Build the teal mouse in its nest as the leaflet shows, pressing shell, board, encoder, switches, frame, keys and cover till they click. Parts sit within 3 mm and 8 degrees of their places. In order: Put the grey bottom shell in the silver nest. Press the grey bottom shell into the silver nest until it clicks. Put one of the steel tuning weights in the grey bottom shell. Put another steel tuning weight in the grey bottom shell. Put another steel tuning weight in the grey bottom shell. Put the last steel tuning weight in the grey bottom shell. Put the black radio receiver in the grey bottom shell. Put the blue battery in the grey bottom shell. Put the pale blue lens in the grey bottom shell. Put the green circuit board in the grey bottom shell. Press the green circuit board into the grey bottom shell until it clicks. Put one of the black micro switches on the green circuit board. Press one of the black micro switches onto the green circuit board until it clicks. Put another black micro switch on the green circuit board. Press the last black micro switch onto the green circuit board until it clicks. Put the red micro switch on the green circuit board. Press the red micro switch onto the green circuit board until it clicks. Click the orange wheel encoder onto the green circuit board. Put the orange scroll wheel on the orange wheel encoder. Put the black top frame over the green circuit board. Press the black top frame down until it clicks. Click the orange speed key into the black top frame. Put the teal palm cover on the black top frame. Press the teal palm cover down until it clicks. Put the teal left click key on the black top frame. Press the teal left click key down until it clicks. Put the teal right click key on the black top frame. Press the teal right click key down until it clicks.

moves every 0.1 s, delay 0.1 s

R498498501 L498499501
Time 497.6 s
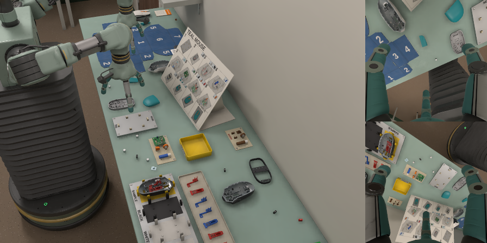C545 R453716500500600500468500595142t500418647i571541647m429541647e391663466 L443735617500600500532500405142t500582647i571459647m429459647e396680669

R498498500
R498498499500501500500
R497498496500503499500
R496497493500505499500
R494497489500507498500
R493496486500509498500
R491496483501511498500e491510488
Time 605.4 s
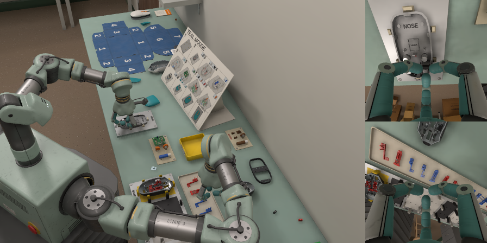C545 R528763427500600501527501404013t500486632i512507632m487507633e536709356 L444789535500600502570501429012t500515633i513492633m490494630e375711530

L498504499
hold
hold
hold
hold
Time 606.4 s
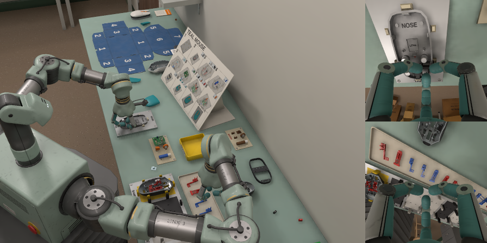C545 R528763427500600501527501404013t500486632i512507632m487507633e536709356 L443790535500600502570501429014t500516633i514491633m489494630e375712530

hold
L499498500m498498501
L499495500m497498502
L499491499
L502483496500501500500
L506477492500502500500i500501500
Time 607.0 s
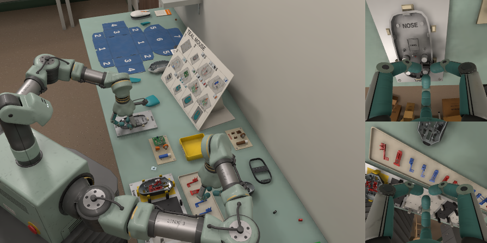C545 R528763427500600501527501404013t500486632i512507632m487507633e536709356 L444789535500600502570501429018t500517633i515491633m486492632e375711530

L515475483500506500500
L525478473499509500500
L536486461499513500500
L546492453499516500500
L551496446499518500500
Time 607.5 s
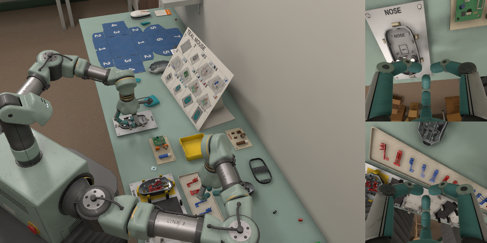C545 R528763427500600501527501404013t500486632i512507632m487507633e536709356 L453781525500600501562501422019t500518633i515491633m486492632e386706527

L554498444499519500500
L552499444500519500500
L549499447500518500500
L541499455500515499500
L532499465499512499500
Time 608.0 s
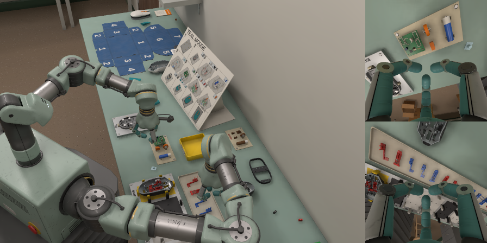C545 R528763427500600501527501404013t500486632i512507632m487507633e536709357 L474781503500600501540501408019t500518633i515491633m486492632e409706516

L520499478499508499500
L510500488
L503503495
L500505498
L499504499
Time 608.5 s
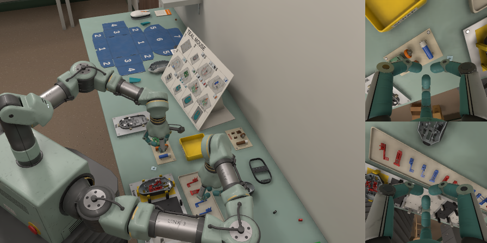C545 R528763427500600501527501404013t500486632i512507632m487507633e536709357 L481781496500600500531500405019t500518633i515491633m486492632e414707513

L499502499
hold
hold
hold
L501500500t500504500i503498500m496498501
L503503499
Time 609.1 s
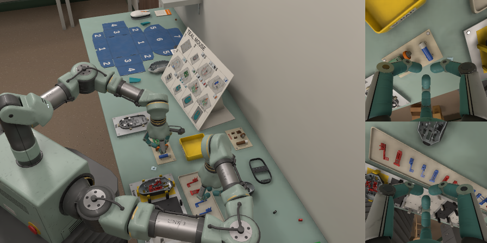C545 R528763427500600501527501404013t500486632i512507632m487507633e536709357 L482783495500600500531500405019t500518633i515491633m486492632e414708512

L507508498i503498500m496498500
L508513497
L506518498e511518493
L503521499e506521495
L500522499
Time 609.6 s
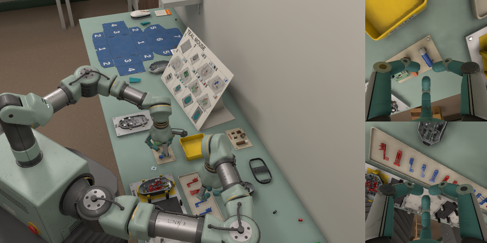C545 R528763427500600501527501404013t500486632i512507632m487507633e536709357 L484787495500600500531500405027t500522633i519489633m481489632e417711510

L499520499
L499515500
L499510500
hold
hold
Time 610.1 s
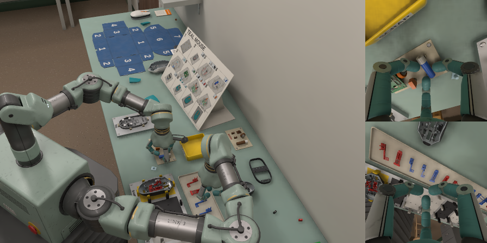C545 R528763427500600501527501404013t500486632i512507632m487507633e536709357 L485795495500600500531500405027t500522633i519489633m481489632e418717510

hold
hold
Lt500494500i492504500m507504500
Li491505500m509505500
Li495503499m504502500
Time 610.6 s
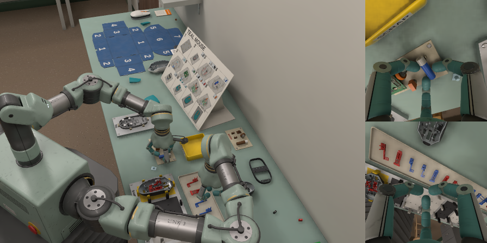C545 R528763427500600501527501404013t500486632i512507632m487507633e536709357 L485795495500600500531500405022t500519633i516491633m483490633e418718510

Lt500500499i499501498m502501498
Lt500498497i498502497m504503496
Li499502498
L499497499
L499493499t500498499
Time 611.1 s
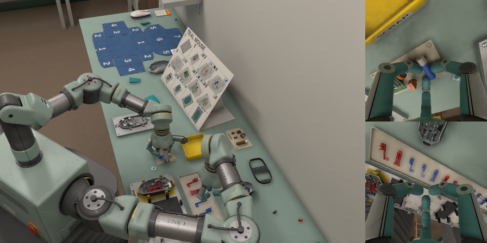C545 R528763427500600501527501404013t500486632i512507632m487507633e536709357 L485795495500600500531500405019t500518632i513492632m483490633e418718510

L498485500
L497474502
L490468508
L481466518i498502499m501501499
L469472530500500501500
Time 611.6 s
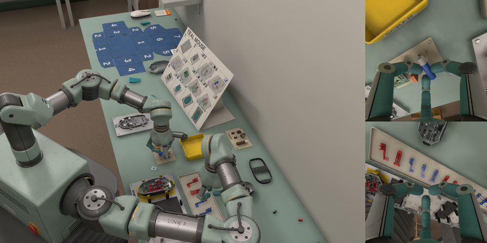C545 R528763427500600501527501404013t500486632i512507632m487507633e536709357 L483788496501600500531500405017t500518632i513492632m486492631e415711512

L457480542
L448488550t500498499
L443494556500499500500
L441496558
L440498559
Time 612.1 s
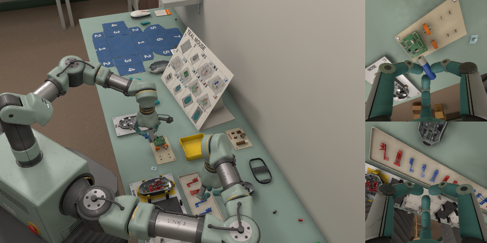C545 R528763427500600501527501404013t500486632i512507632m487507633e536709357 L466781515500600500532500405016t500518632i512492632m486492631e394706524

L442499556
L447499552
L456502542
L467508532
L478512520
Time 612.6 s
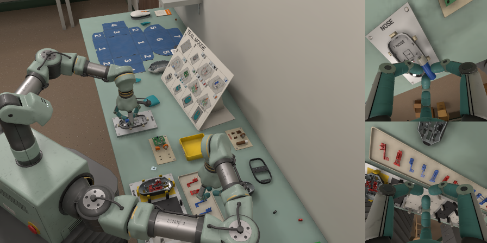C545 R528763427500600501527501404013t500486632i512507632m487507633e536709356 L446781535500600500532500405016t500518632i512492632m486492631e377705530

L488513511
L495510504
hold
L499502499
hold
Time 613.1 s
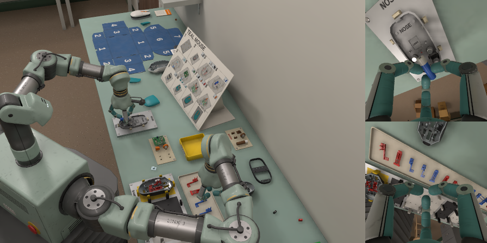C545 R528763427500600501527501404013t500486632i512507632m487507633e536709356 L441786541500600500532500405016t500518632i512492632m486492631e373708531

hold
L499500500502499500500
L499502500505499500500
L500503500506499500500
L500504500
L499504500
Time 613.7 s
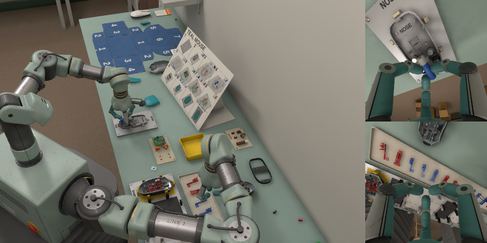C545 R528763427500600501527501404013t500486632i512507632m487507633e536709356 L441787541500600504533504406016t500518632i512492632m486492631e374708531

L499505499
L499504499
L499504499
hold
hold
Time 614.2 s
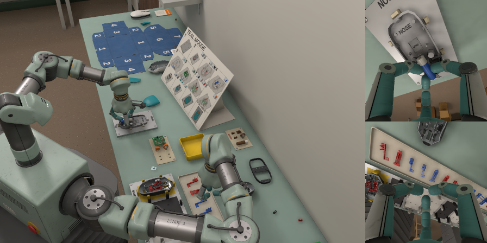C545 R528763427500600501527501404013t500486632i512507632m487507633e536709356 L441790541500600506533505406016t500518632i512492632m486492631e374709531

hold
L498500500
hold
Lt500499500i500501500m500501500
Lt500500501i500501500m500501500
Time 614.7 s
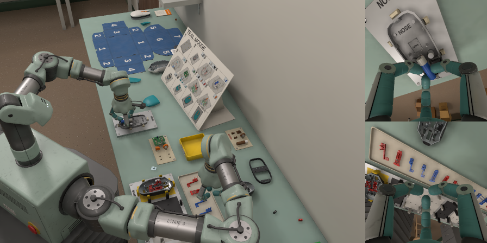C545 R528763427500600501527501404013t500486632i512507632m487507633e536709356 L441790541500600506533505406016t500518632i512492632m486492631e374709531

Lt500502500i501499500m499499500
Lt500503500i502499500m498499500
hold
hold
L499498499
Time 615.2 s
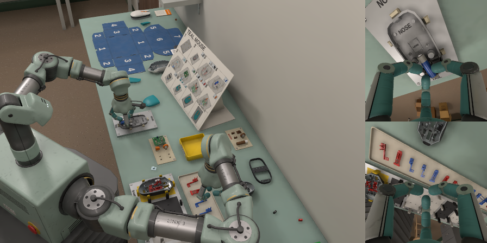C545 R528763427500600501527501404013t500486632i512507632m487507633e536709356 L441790541500600506533505406020t500520631i513491632m485491631e374709531

L499495499
L500491499500489499500
L501489499499471498500i502499500
L501490499498453498500t500499500i503499500m499500500e502506500
L501494499497443498500m499500501e503510500
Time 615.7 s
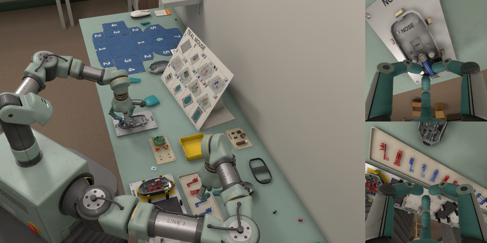C545 R528763427500600501527501404013t500486632i512507632m487507633e536709356 L442788541500600505543505410021t500521632i514491632m484490632e374708531

L502497499497440498500t500499501e503513500
L502498499497439498500m499499501
L502498498497449499500
L500499498498467499500i501500500m499500500
hold
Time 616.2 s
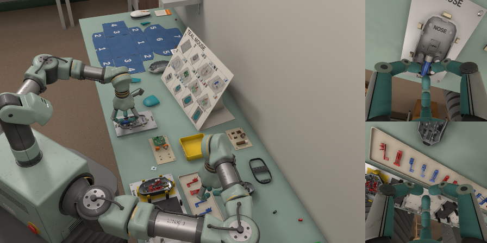C545 R528763427500600501527501404013t500486632i512507632m487507633e536709356 L443787540500600501595500469023t500520633i517490632m483490632e374712531

L499499500
hold
hold
Lt500495499i497502500m504502500
Li496502500
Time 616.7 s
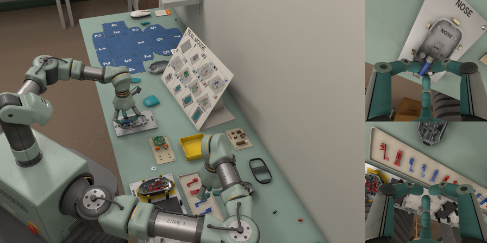C545 R528763427500600501527501404013t500486632i512507632m487507633e536709356 L443787540500600500598500482022t500519633i517490632m483491632e374713531

Lt500495500i496502500m504502500
Lt500496500i496502500m504502500
Li496503500m504502500
Lt500496500i496503500m504502500
Lt500496500i496503500m504503500
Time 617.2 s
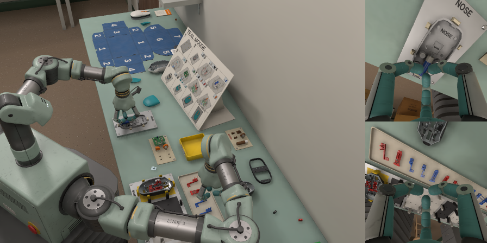C545 R528763427500600501527501404013t500486632i512507632m487507633e536709356 L443787540500600500598500482008t500512632i511494632m489494633e374713531

Lt500496500i496502500m504503500
Lt500496500i496502500m504503500
Lt500495500i496502500m505502500
Lt500499500i499501499m501500499
L499501500t500497498i496502497m504502497
L499503500500501500500i496503497m505503497
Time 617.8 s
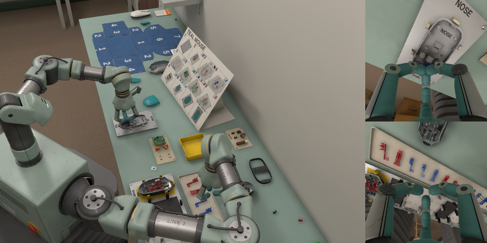C545 R528763427500600501527501404013t500486632i512507632m487507633e536709356 L443787540500600500598500482000t500507633i507496633m493496634e374713531

L499505500m505503497
L498506499
L498507499
L498506499
L498507500
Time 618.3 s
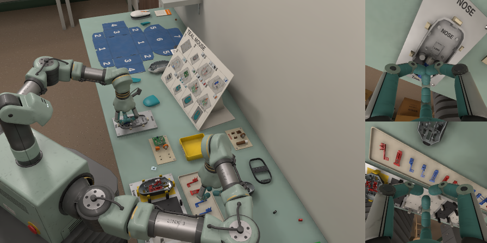C545 R528763427500600501527501404013t500486632i512507632m487507633e536709356 L443789540500600500598500481000t500507633i507496633m494496633e374715531

L499508500
hold
Lt500493495i490506493m509506493
Lt500484488i479512481m520513481
Lt500477479i471517466m528517466
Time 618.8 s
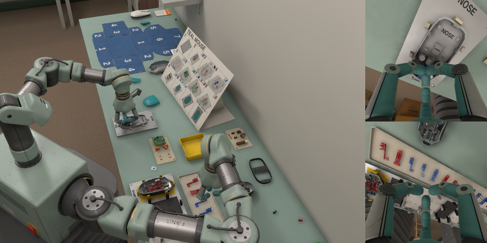C545 R528763427500600501527501404013t500486632i512507632m487507633e536709357 L443790540500600500598500481000t500506631i506496631m494496632e375715530

Lt500477479i472517465m529517464
hold
hold
hold
hold
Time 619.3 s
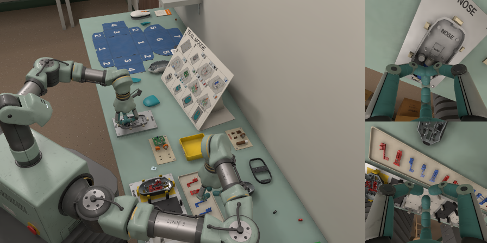C545 R528763427500600501527501404013t500486632i512507632m487507633e536709357 L443790540500600500598500481000t500505631i505496631m495496631e375715530

Lt500478479i472516465
Lt500481482i475515471m526515470
Lt500484485i478513475m523513475
L498501500t500489489i483510481m518510481
L498498500t500502496i496501493m504502493
L498489500t500513501i509493500m491494500
L498480500t500515502i512492502m488492502
L500474496t500511504i511493504
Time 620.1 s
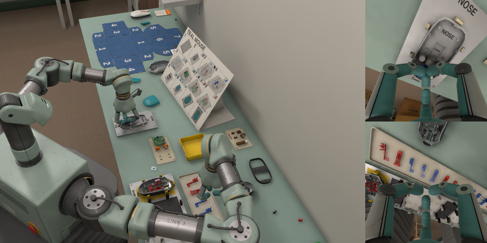C545 R528763427500600501527501404013t500486632i512507632m487507633e536709357 L443788540500600500598500481013t500516631i511492630m489493630e374714531

L502476491i506497502m494496502
L508482481t500500501m498499501
L514490470500499500500
L521495455i499501500m501501500
L526498444t500499500m501501500
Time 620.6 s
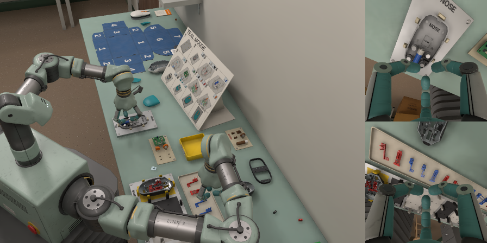C545 R528763427500600501527501404013t500486632i512507632m487507633e536709356 L447782532500600500598500481024t500519633i517489632m483489633e377710530

L530498435500499500500
L532499430
L533499429500499500500t500499500i499501500m501501500
L534499429500499500500
L533499430e551509478
